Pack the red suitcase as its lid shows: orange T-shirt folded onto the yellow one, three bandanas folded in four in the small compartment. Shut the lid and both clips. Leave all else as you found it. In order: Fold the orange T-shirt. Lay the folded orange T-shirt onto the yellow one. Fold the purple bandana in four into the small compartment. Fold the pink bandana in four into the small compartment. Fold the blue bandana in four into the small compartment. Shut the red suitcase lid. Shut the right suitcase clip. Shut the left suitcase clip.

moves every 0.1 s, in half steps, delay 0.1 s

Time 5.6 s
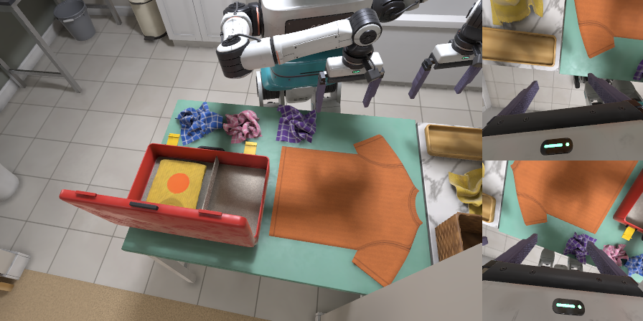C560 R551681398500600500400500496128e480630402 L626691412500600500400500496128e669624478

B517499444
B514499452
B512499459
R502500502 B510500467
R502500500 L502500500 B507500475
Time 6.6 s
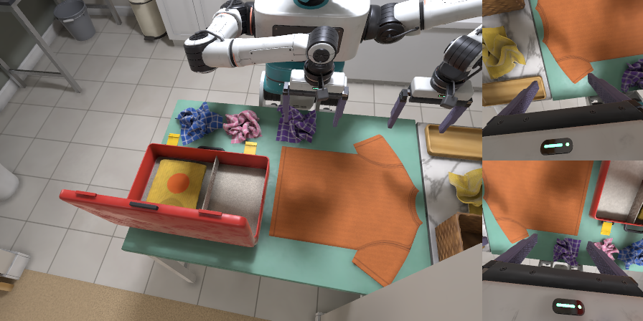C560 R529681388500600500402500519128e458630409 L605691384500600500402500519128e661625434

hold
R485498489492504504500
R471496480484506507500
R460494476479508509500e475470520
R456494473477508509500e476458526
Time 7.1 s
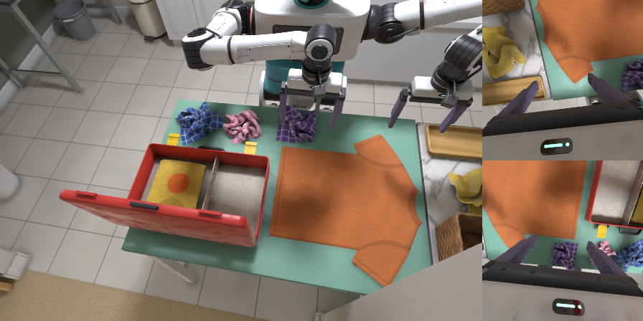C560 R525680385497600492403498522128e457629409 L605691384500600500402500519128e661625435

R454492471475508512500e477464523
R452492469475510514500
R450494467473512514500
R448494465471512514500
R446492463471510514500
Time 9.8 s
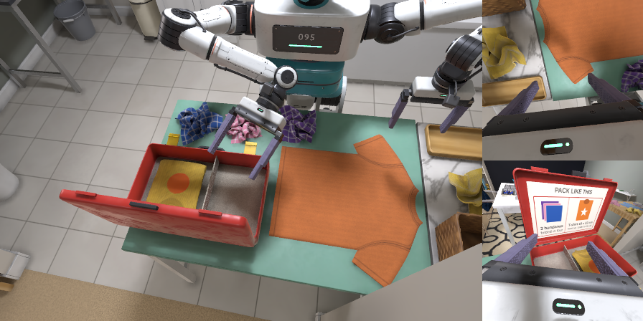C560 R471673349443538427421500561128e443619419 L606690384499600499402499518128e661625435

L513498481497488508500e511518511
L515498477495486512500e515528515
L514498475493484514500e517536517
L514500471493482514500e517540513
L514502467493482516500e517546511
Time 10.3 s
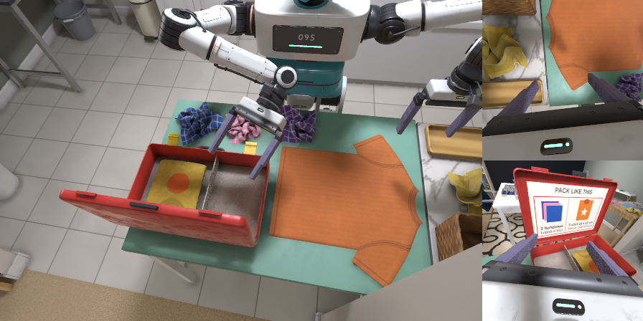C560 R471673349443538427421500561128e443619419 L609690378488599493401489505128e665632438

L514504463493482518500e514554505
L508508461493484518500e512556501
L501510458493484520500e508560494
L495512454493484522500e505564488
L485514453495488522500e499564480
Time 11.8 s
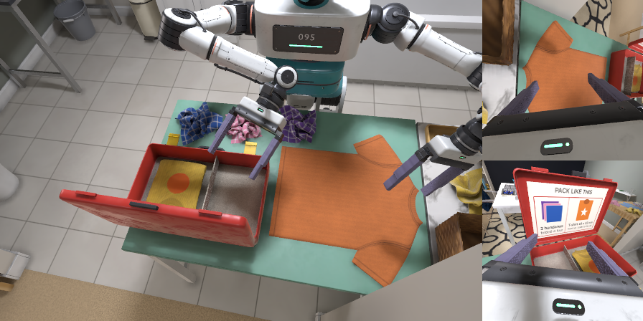C560 R471673349443538427421500561128e443619419 L587697336456587478411454496128e655669411

L458496442487512479500e448476443
L465490446487512477500e451464449
L471484448484512475500e453462457
L479478451484510475500e456458463
L483474457487508477500e460460470
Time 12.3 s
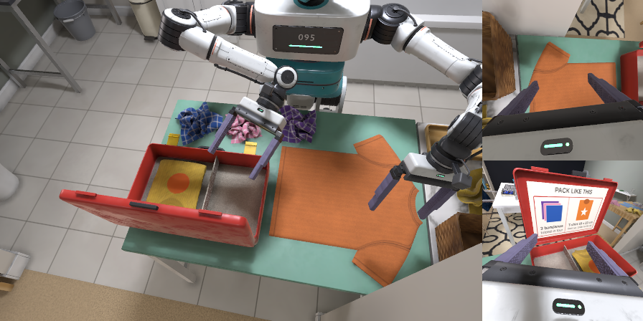C560 R471673349443538427421500561128e443619419 L577694320473592472404475512128e640661395

L488472463487506479500e462462476
L492474466487504479500e469464482
L496476472489502483500e475470488
L499478478491502487500e479476491
L499484484493502490500e486482495
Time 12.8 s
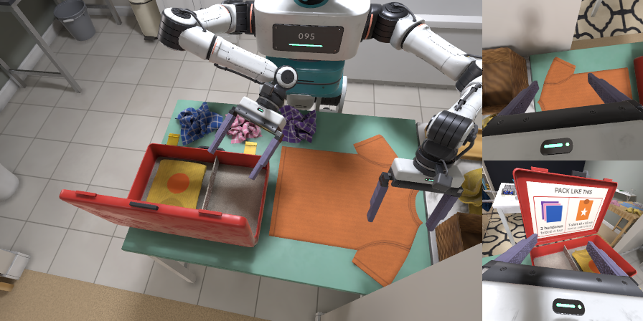C560 R471673349443538427421500561128e443619419 L575687311489592463402495518128e631651389

L499488490496502494500
hold
hold
R519502487506496496460 L500512494500500500460
R536504474514490493460 L497522486500500498460
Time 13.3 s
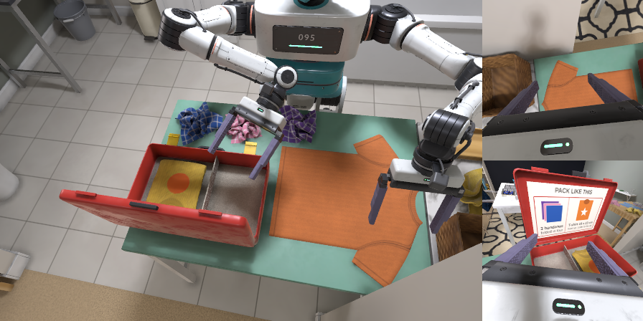C560 R472673349444538427421500561128e443619419 L575686309492591460402500519128e629648388

R546506465519486491460 L497530482500500498460
R548510463521486489500 L497532480502500500500
R550516463523484489460 L497532478502500502460
R552522461523482489460 L497534476500500500460
R548528461523482487460 L497538476500500500462
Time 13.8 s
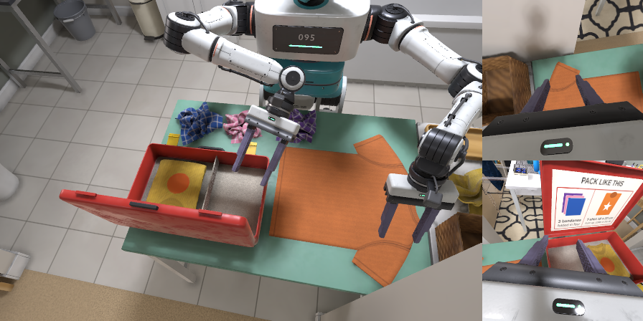C560 R485676339457557430413496550063e446621417 L574694304492592461402500519057e625651386

R544530461525482486477 L497538476
R540536463527482486500 L497540476502500500500
R538540466527482486500 L496540474
R530544466525480486500 L494540474
R522548469525480486500 L496540474
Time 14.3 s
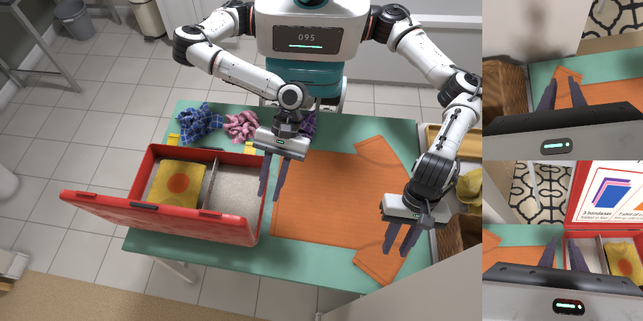C560 R496686330476578442406497534030e450627412 L573705297493593463402500519029e620655384

R514552473525484488500 L496538474502500498500
R510554475523488491500 L496538474
R509564477522492493500 L497536476
R507574480522494493500 L499536478
R503582482520496495500 L497534478
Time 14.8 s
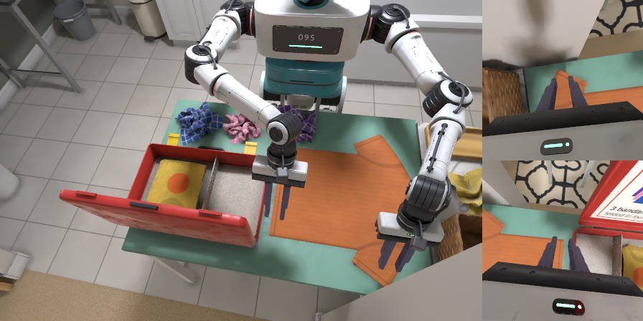C560 R499702323490591460403500522030e455638407 L572715290493593464402500519029e612659381

R501586484518496497500 L497532478502498500500
R499582486516496497500 L497528482
R499572488514498497500 L497524484500500500500
R500542492508498498500 L499514490
R500514498
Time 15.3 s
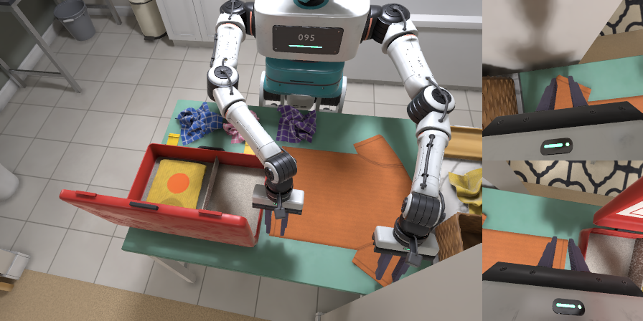C560 R500723319495597475402500519030e468652403 L571723285494593465402500519029e602662380

hold
hold
hold
L500500500
R500502500 L500502500
R500506500 L500508498
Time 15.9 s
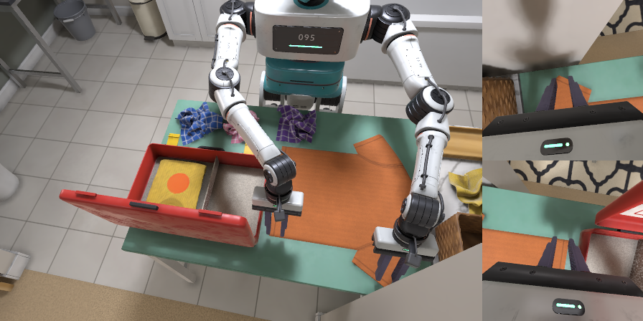C560 R500723319495597475402500519030e469653403 L571723285494593464402500519029e602662380

R502510498 L500512498
R502512498 L498512498
R502512500 L498510498
R500512500 L498510498
R500512500 L500510500
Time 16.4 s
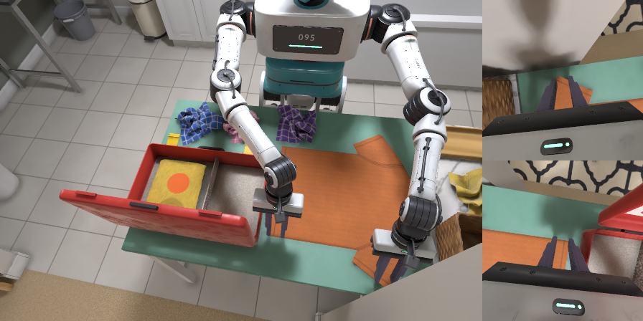C560 R500726318495597475402500519030e469655402 L571726285494593465402500519029e600663380

R500510498 L500512500
R500510498 L502512498
R502512500 L500512498
R502510500 L500508498
L500504500
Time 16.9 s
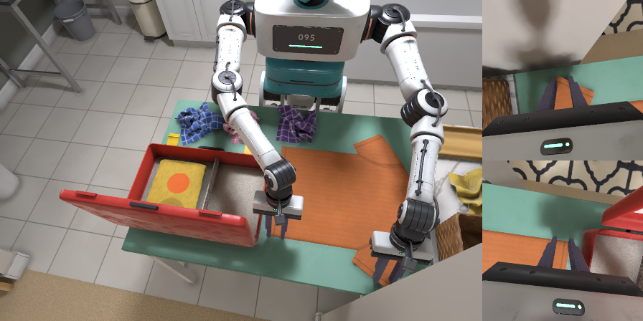C560 R500729318495597475402500519030e470657402 L571729284494593465402500519029e599664380

hold
L500500500
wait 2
R500502500 L500500500
L500504500
R500504500 L500508500
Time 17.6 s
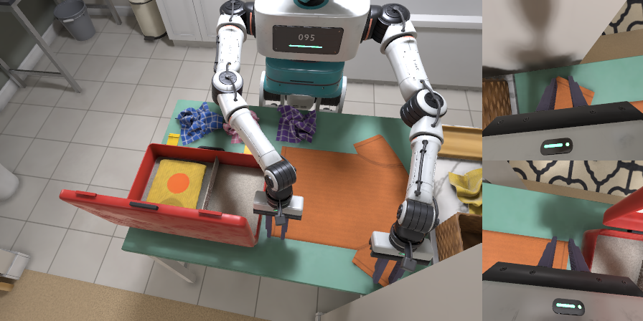C560 R500729318495597475402500519030e470657402 L571729284494593464402500519029e599665380

R500504500 L500510500
R500504500 L500508500
R500504500 L500508500
L500508500
R500502500 L500510500
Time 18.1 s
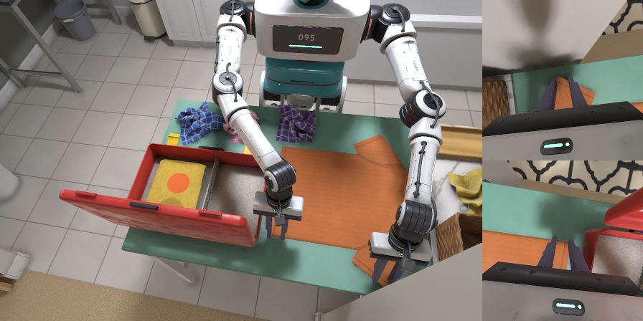C560 R500730318495597475402500519030e470657402 L571731284494593464402500519029e599666380

R500504500
hold
R498504498
R500504498
R500504500 L500512500
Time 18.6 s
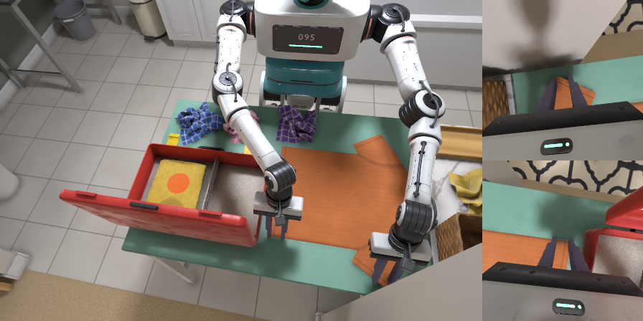C560 R500731318495597474402500519030e470658402 L571731284493593464402500518029e598666380

R500504500
L500510500
R500504498
hold
hold
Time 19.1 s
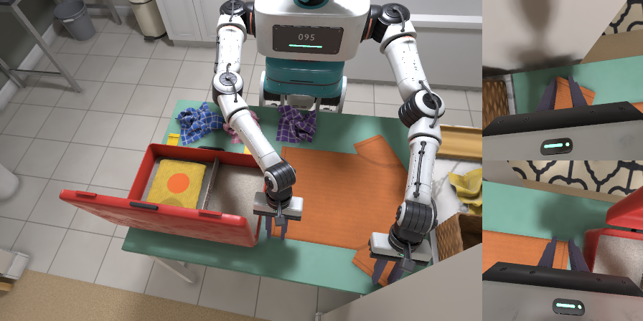C560 R500731318495597474402500519030e470658402 L571731284493593464402500518029e598666380

hold
R500504498
R500506498
hold
R500506498500500500494 L500512500502500500494
R500508498
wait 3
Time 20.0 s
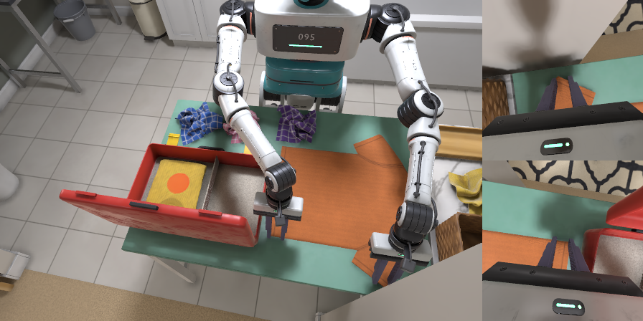C560 R500732318495597474402500519030e471658402 L571731284493593464402500519023e597666380

L502510500
R500508500500500500495 L502510500500500500495
hold
hold
L502512502502500498500
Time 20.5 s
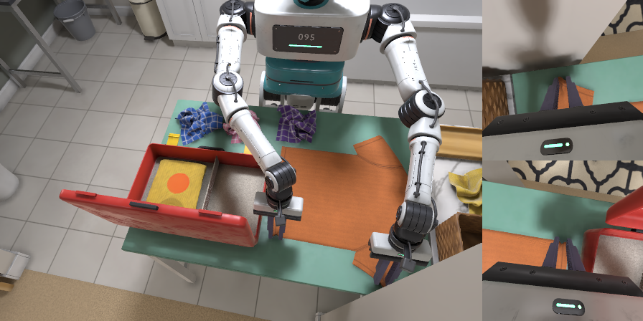C560 R500732318495596474402500519020e470658402 L571731284493593464402499519019e598666380

R502508500500500500494 L502512502502500498495
hold
hold
hold
R500508500502500498496 L502510500502500500495
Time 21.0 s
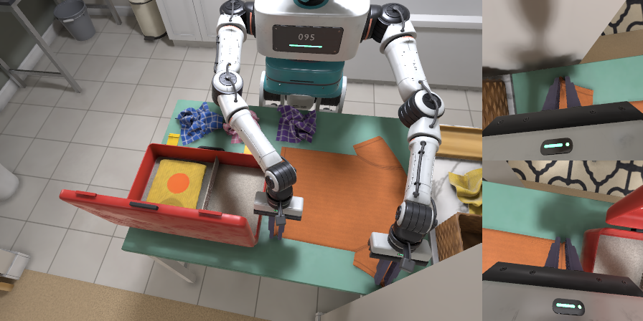C560 R500732318494596474402499519014e470658402 L571731284493593464402500519014e598666380

hold
hold
L504512502
R502506500500500500497 L504512502500500498497
hold
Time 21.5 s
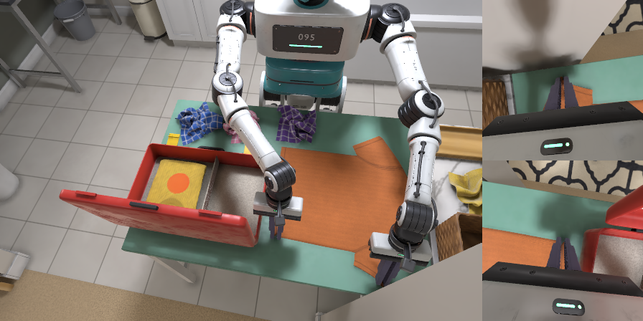C560 R500732318495596474402500519003e470658402 L571731284493593464402499519003e598666380

R500508498500500500505 L504512500502500498504
hold
R500508500502500500495 L502512500502500500495
hold
hold
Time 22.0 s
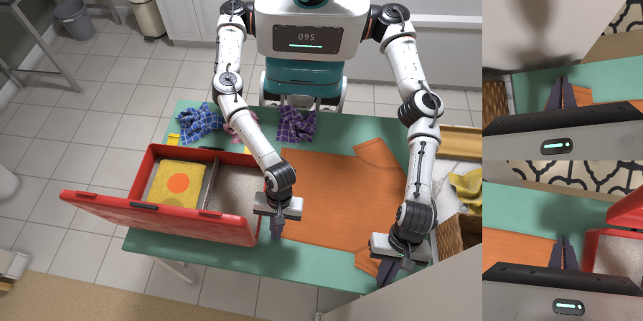C560 R500732318495596474402500519005e470658402 L571731284493593464402499519005e598666380

hold
hold
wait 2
R500510498
hold
hold
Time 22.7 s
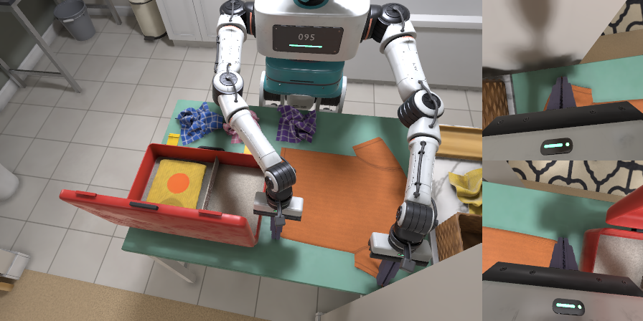C560 R500732318495597474402500519002e471658402 L571731284493593464402499519003e598666380

hold
hold
R500506502498500500500 L504502508
R500500504496500500500 L505492514500500498500
R500496506496500500500 L505482518498500500500
R500492508496500502500 L505476522
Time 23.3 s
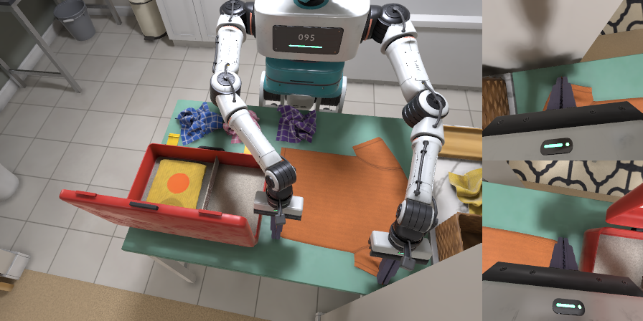C560 R500731318495596473402500519002e468657402 L571731286493593464402500519002e602666380

R502488508494500502500 L505472524498500500500
R502486508494500500500 L505470522498500500500
R500484508494498500500 L505470524498500500500
R500484508494500500500 L506468526498500502500
R503486510494500500500 L506466528498500502500
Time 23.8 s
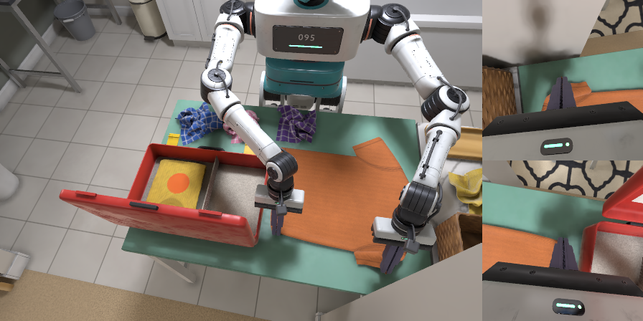C560 R500728321494594468402500519002e462654403 L572723292493592462402500518002e614665382

R503486510494500502500 L506466528498500500500
R503484510494500502500 L506466528496500500500
R501484512494500500500 L506466530
R501484512492500500500 L506466532498500502500e535482514
R503484512492500502500 L506468532496500500500
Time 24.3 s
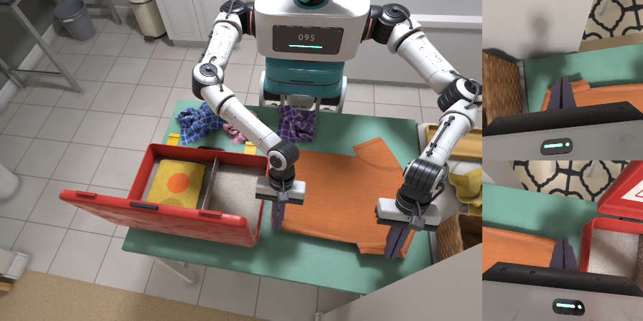C560 R501724323493592462402500519002e457650405 L574714299493591459402500518002e625663386

R503486512492500502500 L506470532
R503488512492500502500 L506472532498502500500
R501488512492500500500 L506474534498500502500
R503488512492500500500 L508476536496500502500
R503488512492500502500 L508478534496500500500
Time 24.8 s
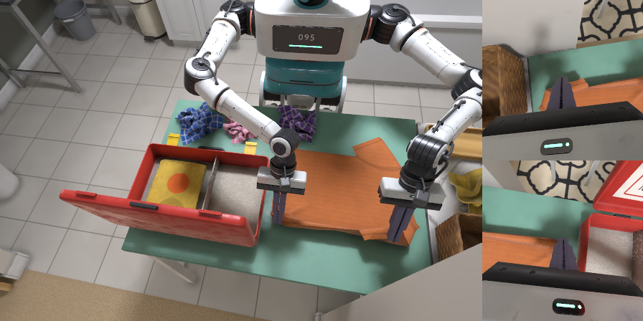C560 R502720327491589455402500519002e452647406 L576705308492589456402500518002e633659390

R503490512492500502500 L506482534496500500500
R503496512492498502500 L506494534
R503502514492498500500 L508506534498500500500
R501504512492500500500 L506514534496500502500
R501504512492500502500 L506516534
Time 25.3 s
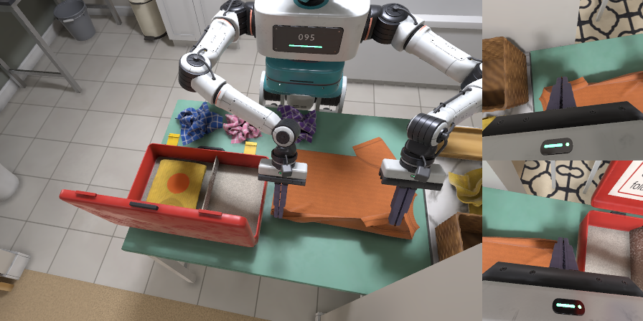C560 R502718330490585448402500518002e449645408 L578702318492587452402501518002e641659395

R503506512492500502500 L508518534496500500500
R503508512492500502500 L508522534496500500500
R503508512492500500500 L506524534
R503508512492500500500 L506526532498502500500
R503510512492500502500 L506526530496500500500
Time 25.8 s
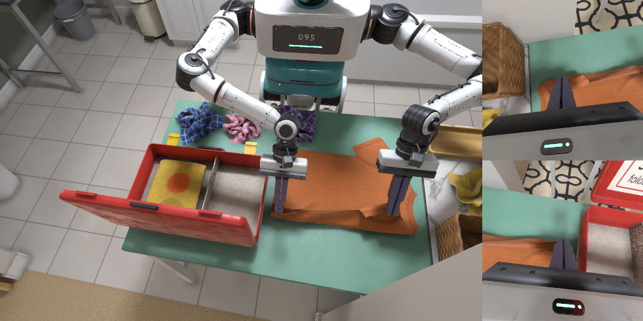C560 R503720333489580441402500518002e447645408 L579708327491586449402500518002e648662402

R503510510492500502500 L506526532
R501510510492500502500 L506526530498500500500
R501510512494500500500 L506528528496502500500
R503510510494500500500 L506528528
R503510510494500500500 L506526526498500502500
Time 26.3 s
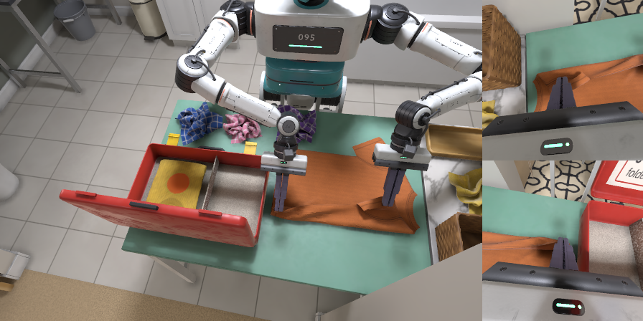C560 R503722336488575435402500518002e447646408 L581715335490584446402501519002e653664408

R502510508494500502500 L505526524498500502500
R500510508494500502500 L505526524498500500500
R500510508494500500500 L505524522498500500500
R500508508494500500500 L503520520496500500500
R500508506 L503518518
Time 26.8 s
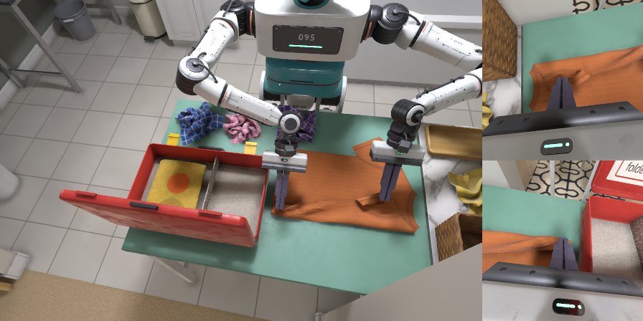C560 R504725339487571431402500519002e447648408 L582722342490582444402500519002e657666413

R502506506496500502500 L503516516
L503512510500500500500
hold
R500500500 L500500500
hold
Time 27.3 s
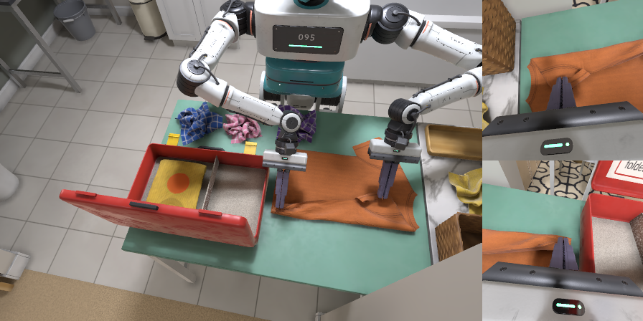C560 R504726340486569429402499519002e447649408 L583725345490581443402500519002e658666415

hold
R500498502498500500500 L500494502496500500500
R500496506494500500500 L500488506490500503500
R501494510492500500500 L500484508488500503500
R501494512492500500500 L502484508488500503500
R501494512492500500500 L502484508486500503500
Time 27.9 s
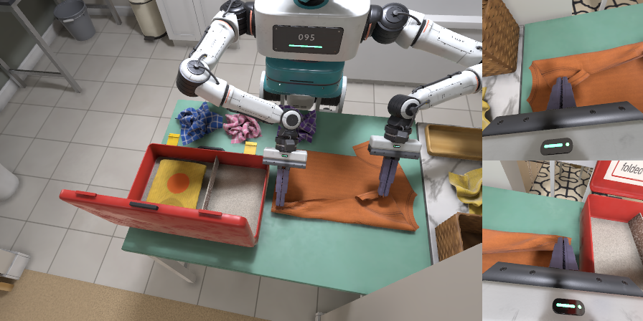C560 R504725341486566426402500518002e447649408 L583722346488577438402500519002e660666417

R501494512490500503500 L500482508486500503500
R501494510490502503500 L500484506488500503500
R502496508494500500500 L500486504490500503500
R500498506496500500500 L500492504
R498498502
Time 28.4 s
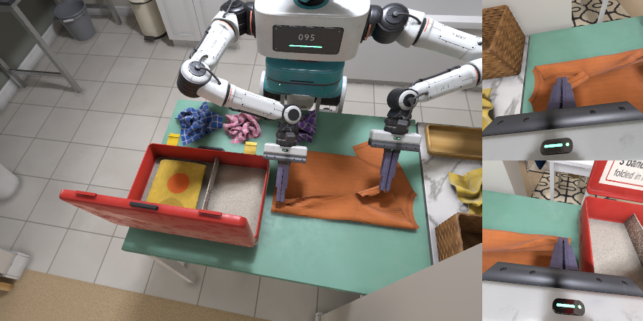C560 R505724344486560422402501518002e448650407 L583718348487570429402500518002e662665422

L500500500
hold
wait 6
L500500494498500500500
L497500488496500500500
L497502484494500500500
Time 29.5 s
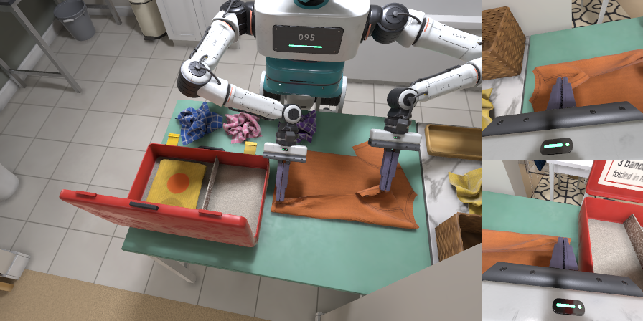C560 R504724344485560421402500519002e448650407 L583718347487569429402500518002e662665422

L497502482494500500500e496500492
L495502480494502500500e493498490
L495500480494502500500
L497502484496500502500
L497500486496500502500
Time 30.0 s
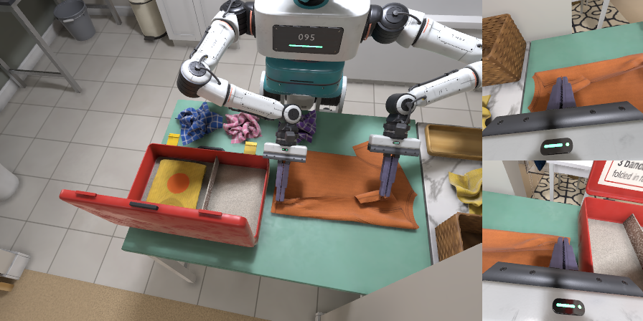C560 R504724344485560421402500519002e448650407 L582719343486565426402501519002e661665420

L498500492
hold
L500500500
hold
hold
R500498498502500500500 L500492492502500500500
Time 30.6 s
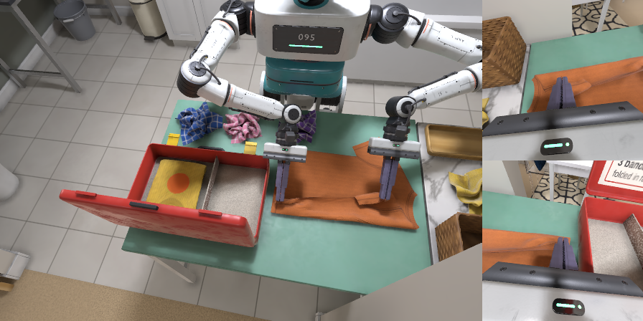C560 R504724344485560421402500519002e448650407 L582719341485564425402500519002e661666419

R500494494 L497482486504500500500
R499492490502500500500 L495478484506500498500
R497492490504500500500 L495476484506500498500
R497492490 L497476480506500500500
R499492490502500500500 L495476480506500500500
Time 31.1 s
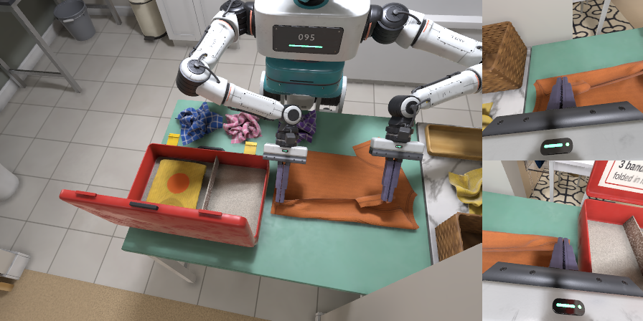C560 R504722342485562423402500519002e447649408 L581714337486567427402500519002e659665417

R499494490504500500500 L495476478506500498500
R497492490 L495476476506498498500
R497492488504500498500 L492476474506498500500
R497492488 L492476470508500500500
R497492486504500500500 L494476464508500498500
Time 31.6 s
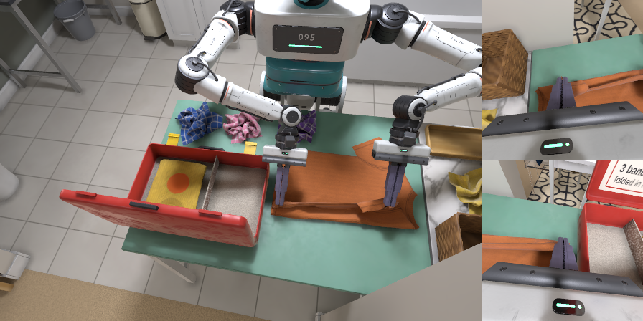C560 R504720339486564425402500519002e447647408 L579707331487572432402500518002e655664411

R497492484504498500500 L492474460508500498500
R497492482504498500500 L490474461508500500500
R495494484504500500500 L490476463506500500500
R497496486504500498500 L492482470506500498500
R500496492504500498500 L497490482506500498500
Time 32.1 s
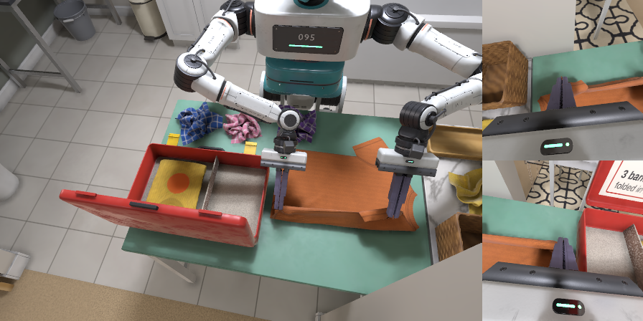C560 R503718335486567427402500518002e446645408 L577701320488577437402500518002e648662402

R500500498500500500500 L500498498500500500500
R502502504 L505510514494500502500
R503506512496500502500 L508520528492500502500
R503506516496500500500 L508526536492500500500
R503508516496500500500 L508528538492500500500
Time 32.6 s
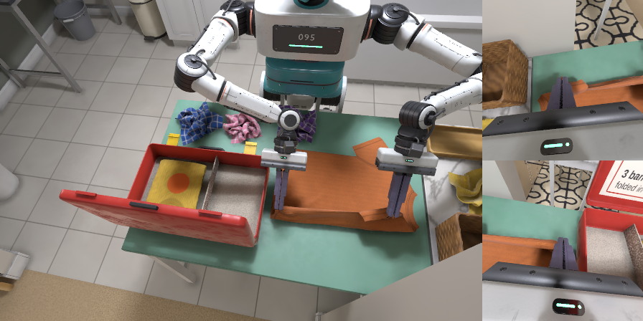C560 R503719336486567427402500518002e446645408 L578703323488576436402500518002e649662403

R503508516496500500500 L508528538494500502500
R503508516496500502500 L508528536494500502500e526500530
R503508514496500502500 L508526532494500502500
R503508512 L508522528494500500500
R503508512498500500500 L508522528494500500500
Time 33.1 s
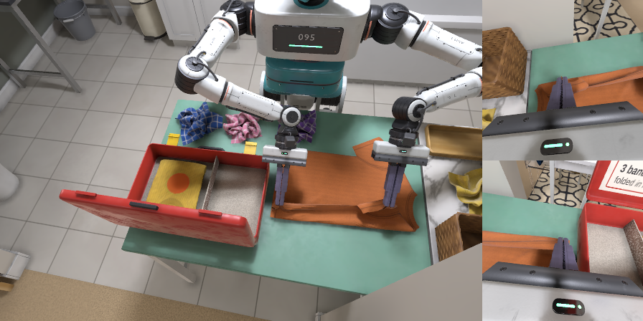C560 R504721340486564424402500518002e447647408 L580710332487571431402500518002e656664411

R501506510496500500500 L506522526494500500500
R501506510 L505522524494500502500
R503508510498500500500 L505522522494500502500
R503508510498500500500 L505520520494500500500
R500508508496500502500 L505520520496500500500
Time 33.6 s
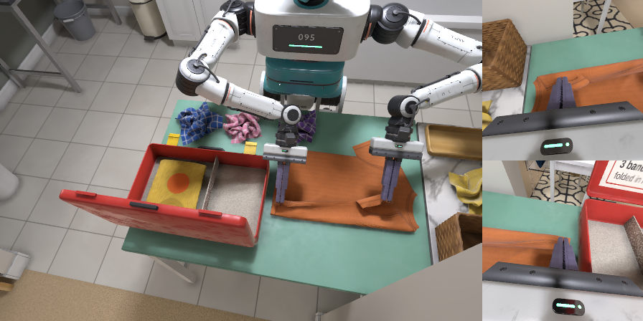C560 R505723343486562423402500518002e447649408 L581716339486567427402500518002e660665417

R500506506e506498498 L505516516496500500500
L503510510
hold
hold
hold
hold
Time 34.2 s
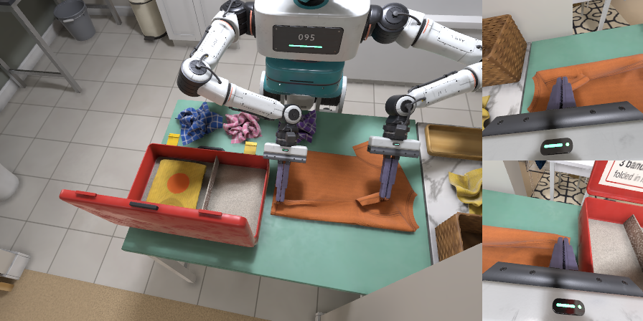C560 R505723344485561422402499518002e448649407 L582719342486565425402500518002e661666420

R500500500500500500528 L500498500498500500527
hold
L500500500
hold
hold
hold
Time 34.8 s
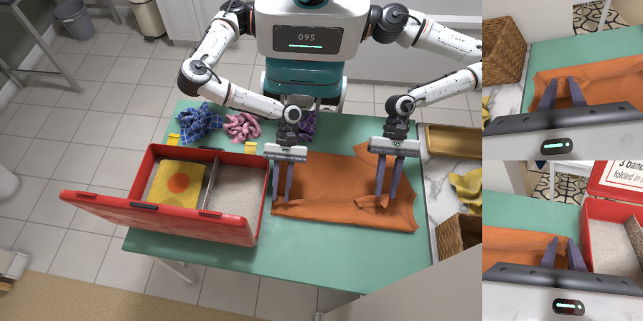C560 R505723344485561422402499518030e448649407 L582718342486564424402500518029e661666420

R500500502 L500500502502500500500
R502500508504502498500 L500500508504502500500
R505500516508502496500 L503498514508502500500
R507498524514500495500 L505498522516500497500
R508496528522500497500 L506496528522500495500
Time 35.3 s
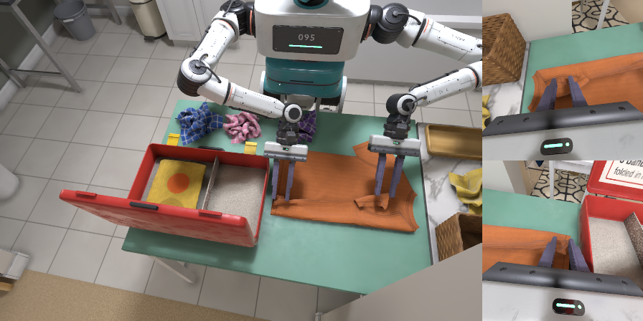C560 R505724346486563424402500519030e448648407 L582718343486567427402500519029e661665420

R508492532526500496500 L506494534526500494500
R510484535526500494500 L508490536528500494500
R510474537528500494500 L506486536528500494500
R508470532524500495500 L504486530524500497500
R505482518514500497500 L503492516514500497500
